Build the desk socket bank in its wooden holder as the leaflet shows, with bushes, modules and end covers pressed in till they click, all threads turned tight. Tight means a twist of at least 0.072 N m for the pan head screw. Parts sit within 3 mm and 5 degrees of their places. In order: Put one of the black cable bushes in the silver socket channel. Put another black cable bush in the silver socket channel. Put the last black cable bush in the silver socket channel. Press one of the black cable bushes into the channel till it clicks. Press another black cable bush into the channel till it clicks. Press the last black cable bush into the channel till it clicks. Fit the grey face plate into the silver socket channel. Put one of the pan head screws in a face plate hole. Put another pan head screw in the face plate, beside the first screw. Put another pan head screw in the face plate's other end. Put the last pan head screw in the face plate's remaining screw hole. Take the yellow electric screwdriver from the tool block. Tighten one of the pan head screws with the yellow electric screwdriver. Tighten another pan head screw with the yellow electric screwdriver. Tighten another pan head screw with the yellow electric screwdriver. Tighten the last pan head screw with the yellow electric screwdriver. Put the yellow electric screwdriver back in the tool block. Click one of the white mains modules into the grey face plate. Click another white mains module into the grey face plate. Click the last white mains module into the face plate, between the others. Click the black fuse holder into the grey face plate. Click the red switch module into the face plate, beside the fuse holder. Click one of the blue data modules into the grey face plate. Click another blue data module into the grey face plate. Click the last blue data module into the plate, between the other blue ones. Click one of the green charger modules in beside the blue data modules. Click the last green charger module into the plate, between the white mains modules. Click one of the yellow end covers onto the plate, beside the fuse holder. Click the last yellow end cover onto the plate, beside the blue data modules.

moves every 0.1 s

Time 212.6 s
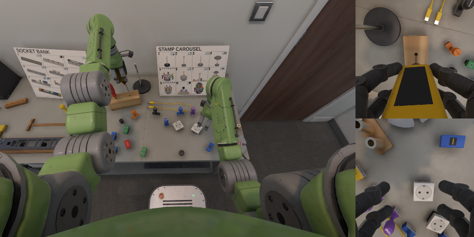C561 R541669342500600500448500415064t518460647i518540646m482540646r482460646e550626267 L431644394500600502521502402033t518525646i518476645m482478645r482529645e443579316

L500500499i503552460m504547468r505461484
L499499499i503552460m504547468r505461484
Li503552460m504547468r505461484
Li503552460m504547468r505461484
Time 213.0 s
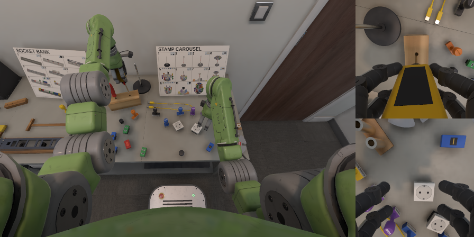C561 R541669342500600500448500415064t518460647i518540646m482540646r482460646e550626267 L430644394500600502521502402033t518525646i518476645m482478645r482529645e442579315

L501498498i503552460m504547468r505461484
Li503552460m504547468r505461484
L500504499i503552460m504547468r505461484
Re500499502 L499512499i503552460m504547468r505461484e499513503
Re500498502 L499517498i503552460m504547468r505461484e498520502
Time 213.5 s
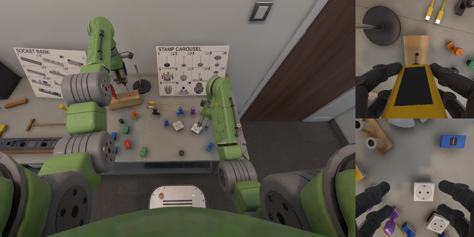C561 R541669342500600500448500415064t518460647i518540646m482540646r482460646e550625267 L430646394500600502521502402033t518525646i518476645m482478645r482529645e442581316

L500517498i503552460m504547468r505461484
L500516498i503552460m504547468r505461484
L501518498i503552460m504547468r505461484
L501522498i503552460m504547468r505461484
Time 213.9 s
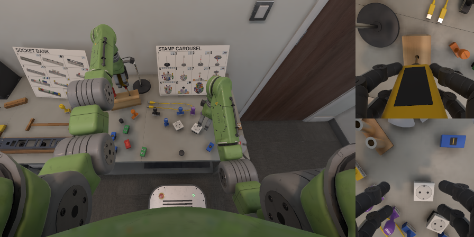C561 R541669342500600500448500415064t518460647i518540646m482540646r482460646e550625267 L430653394500600502521502402033t518525646i518476645m482479645r482529645e442586316

L501531498i503552460m504547468r505460484
L500539498t500460479i500550467m500547468r500454476
L499541500
L499514504
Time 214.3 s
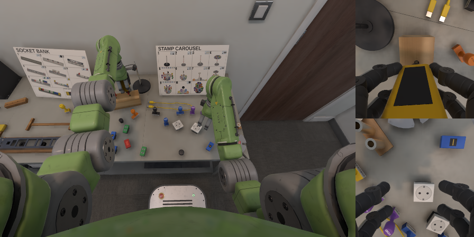C561 R541669342500600500448500415064t518460647i518540646m482540646r482460646e550625268 L430665394500600501521501402034t519525646i518476646m482479645r482528645e442590318

hold
L501497494501500500500
hold
Li500552465
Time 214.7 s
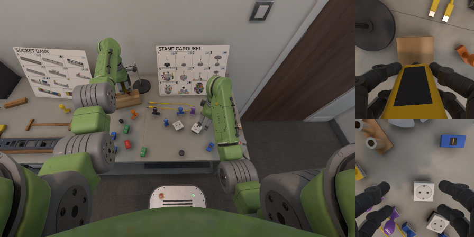C561 R541669342500600500448500415064t518460647i518540646m482540646r482460646e550625267 L429666394500600502521502402034t520525645i518476646m482479645r482528645e442591317

hold
Lt499463480i500550468m500546469r500457478
R500492500 L501499499t499481493i500528489m500525489r500477493
R501480500 L501499498t499500500i500500501m500500501r500499500e500503501
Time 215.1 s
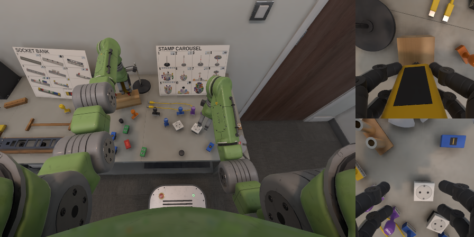C561 R541668342500600500448500415064t518460647i518540646m482540646r482460646e550624267 L430666394500600502521502402034t520525645i518475646m482478645r482529645e442591317

R501474500 Lt500501500i500499500m500499500r500501500e500505502
R501474501 Lt500501500i500499500m500499500r500501500
R501482501 Lt500501500i500500499m500500499r500501500
R501491500 Lt500502500i500499499m500499499r500502500
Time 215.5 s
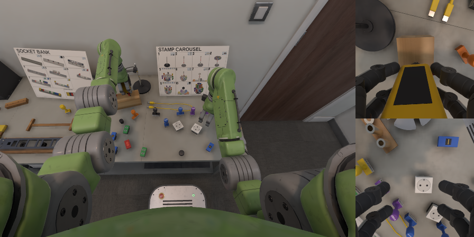C561 R541659343500600500448500415064t518460647i518540646m482540646r482460646e550619269 L430667394500600502521502402040t519528646i518472646m482475646r482531645e442594317

Lt500510500i500490500m500487500r500510501
Lt499514500i500484500m500481500r500515501
R500500499 Lt499510501i500483500m500486501r500516501
L500500498i500488500m500494501r500512500
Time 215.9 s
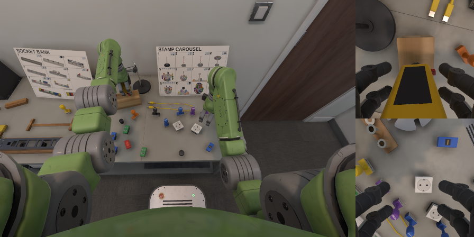C561 R541659343500600500448500415064t518460647i518540646m482540646r482460646e550619269 L430667394500600502521502402066t519540646i518458646m482460646r482544647e442594317

Li500493500
hold
Li500499500r500500499
Li500502500r500498500
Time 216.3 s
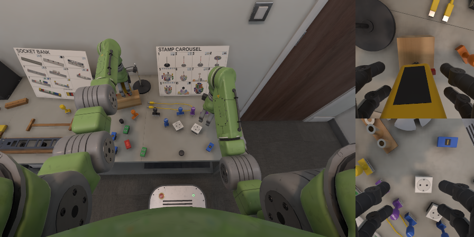C561 R541659343500600500448500415064t518460647i518540646m482540646r482460646e550619270 L429667394500600502521502402073t519541647i518452646m482459647r482550646e442593317

L500492498i500503500r500497500
L500480498i500504500r500497501
L500465499i500504500r500496501
L501455498i500504500r500495500e500486501
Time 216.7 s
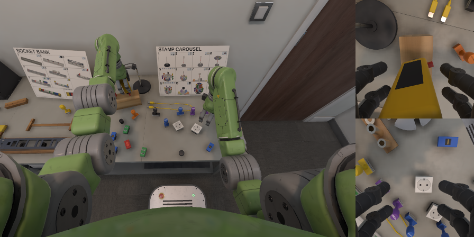C561 R541659343500600500448500415064t518460647i518540646m482540646r482460646e550619269 L429660394500600502521502402070t519541647i518456646m482459647r482547647e442591316

L501448498r500494500e500485503
L501449498
L510464500499499500500
L526487503499498500500
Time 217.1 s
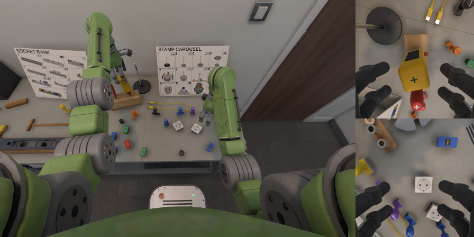C561 R541659343500600500448500415064t518460647i518540646m482540646r482460646e550619270 L431641394500600503522503402067t519541647i518458646m482459647r482542647e443585316

L543505506499497500500
L554511507499496500500
L559513503500496500500e528507504
Re500500502 L561514496500496499500e529516499
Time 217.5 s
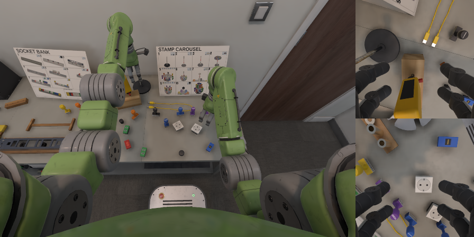C561 R541658343500600500448500415064t518460647i518540646m482540646r482460646e550619269 L451644397499600501527501404067t519541647i518458646m482459647r482541647e453584318

L559516486500495499500e528520490
L555516477500495500500e526520484
L552518470500496500500
L551518468500496499500
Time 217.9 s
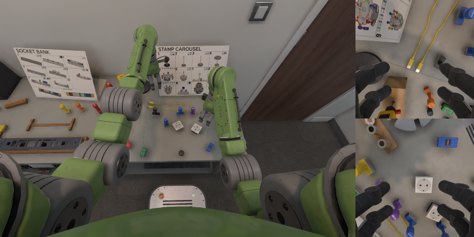C561 R541658343500600500448500415064t518460647i518540646m482540646r482460646e550618269 L474651389499600501533501406067t519541647i518458646m482459647r482541647e463593312

L549518465500495499500
L546518462499495500500
L539517456499496500500
L530516450499496499500
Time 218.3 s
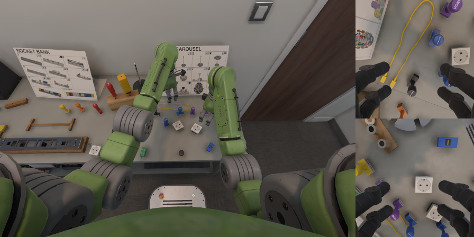C561 R541658343500600500448500415064t518460647i518540646m482540646r482460646e549618269 L493659374499600501540502408067t519541647i518458646m482459647r482541647e471601299

L521520446499495499500
L515525445499495499500
L511534454499496500500
L510545466498496500500
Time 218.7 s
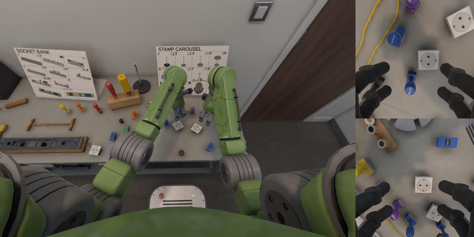C561 R541658343500600500448500415064t518460647i518540646m482540646r482460646e550618270 L501669353500600502546502411067t519541647i518458646m482459647r482541647e470611282

L508548480498496500500
L505542490499497500500
L503527496500498499500
hold
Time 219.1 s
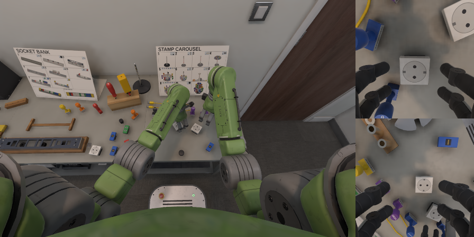C561 R541659343500600500448500415064t518460647i518540646m482540646r482460646e549618270 L504686347500600499550500413067t519541647i518458646m482459647r482541647e470617278

hold
L499499498
hold
hold
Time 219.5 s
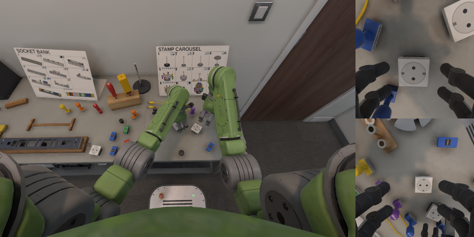C561 R541658343500600500448500415064t518460647i518540646m482540646r482460646e550618270 L504687347500600500550500413067t519541647i518458646m482459647r482541647e470617278

hold
L500499501
hold
hold
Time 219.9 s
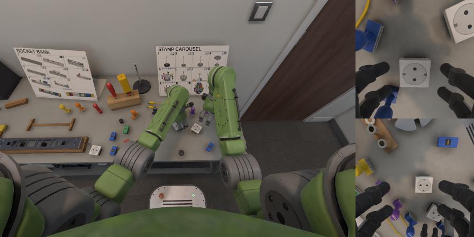C561 R541658343500600500448500415064t518460647i518540646m482540646r482460646e549618270 L504687348500600500550500413067t519541647i518458646m482459647r482541647e470617278

hold
L499507498t500499500i500501500m500501500r500499500
L498514498t500494499i500509499m500509499r500491499
L498516499t500499500i500501500m500501500r500499500
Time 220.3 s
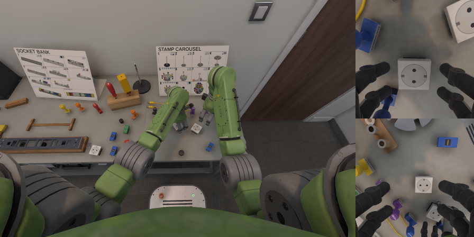C561 R541658343500600500448500415064t518460647i518540646m482540646r482460646e549618270 L504690347500600500550500413063t519539647i518461646m482461647r482539647e470618278

L499513499
L500507499
hold
L500499499
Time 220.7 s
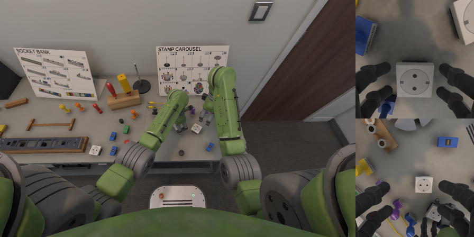C561 R541658343500600500448500415064t518460647i518540646m482540646r482460646e549618270 L503694347500600500550500413064t519540647i518460646m482461647r482540647e470619278

hold
hold
hold
Lt500494500i500506500m500505500r500494500
L500499500t500490500i500511500r500490500
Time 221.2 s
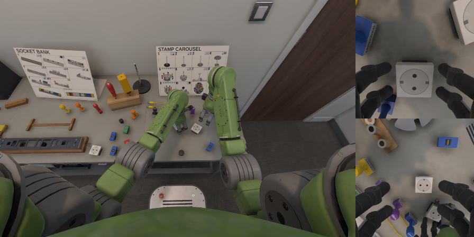C561 R541658343500600500448500415064t518460647i518540646m482540646r482460646e549618270 L503694347500600500550500413058t519537647i518463646m482462647r482537647e470619278

Lt500495500i500505500m500505500r500495500
Lt500495500i500505500m500505500r500495500
Li500503500m500505500r500497500
Lt500495499i500507499m500507499r500493499
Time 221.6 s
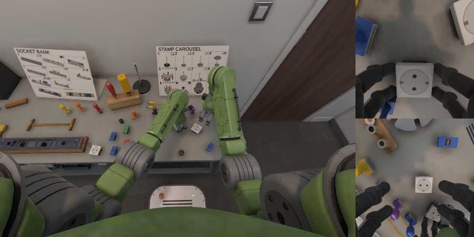C561 R541658343500600500448500415064t518460647i518540646m482540646r482460646e549618270 L504693347500600500550500413047t519531647i518468647m482468647r482531647e470619279

Lt500484495i500523494m500522494r500477493
Lt500475491i500535487m500534487r500465486
Lt500479493i500530490m500528490r500471490
L499496499t500484495i500524492m500523493r500477493
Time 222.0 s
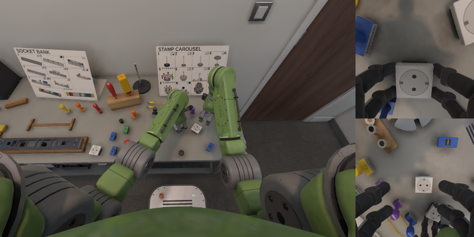C561 R541658343500600500448500415064t518460647i518540646m482540646r482460646e549618270 L504693347500600500550500413043t519529646i518470646m482470646r482529646e470619279

L499481499t500487497i500520495m500518495r500482495
L500462499t500489497i500517495m500515496r500485496
L500446499t500490498i500515496m500513497r500486497
L496438499500499501500t500491498i500514497r500487497
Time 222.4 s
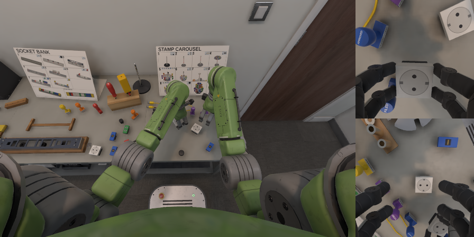C561 R541658343500600500448500415064t518460647i518540646m482540646r482460646e549618270 L503677347501600501550500413044t519529646i518469646m482469646r482529646e469615277

L481443496500491501500m500513497
L463454493499483501500r500487497e485486491
L446471491499477500500m500512497e479495486
L436485490499474500500e477503484
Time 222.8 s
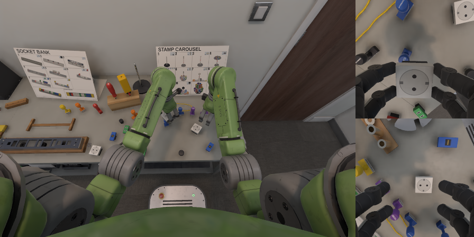C561 R541659343500600500448500415064t518460647i518540646m482540646r482460646e549619270 L487661345501600501570500428044t519529646i518469646m482469646r482529646e464609273

L432494489499472500500e478507483
Re500500501 L432495488499472501500e481511486
L433495488499472501500e483506488
Re500498500 L432495488499472501500e485505490
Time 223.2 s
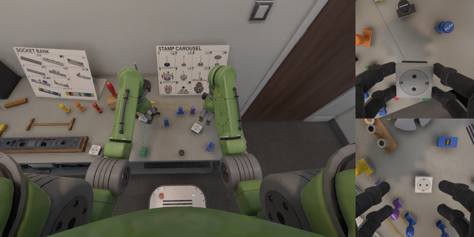C561 R541658343500600500448500415064t518460647i518540646m482540646r482460646e550618270 L460658341501600501592499461044t519529646i518469646m482469646r482529646e456612266

Re500498500 L432496488499472501500e486504493
L432498487499473501500e486503495
L432498488500473501500e486499498
L432498488500472501500e486498501
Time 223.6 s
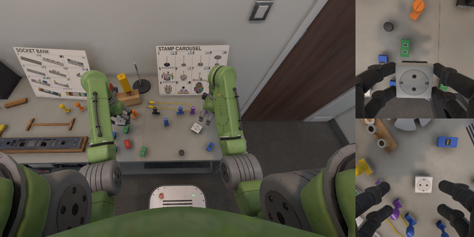C561 R541658343500600500448500415064t518460647i518540646m482540646r482460646e550617270 L432657336501600501600499499044t519529646i518469646m482469646r482529646e450612263

L432499487500472501500e484498504
L433499487499472501500e482498507
L433500488499472501500
L433500488500473502500
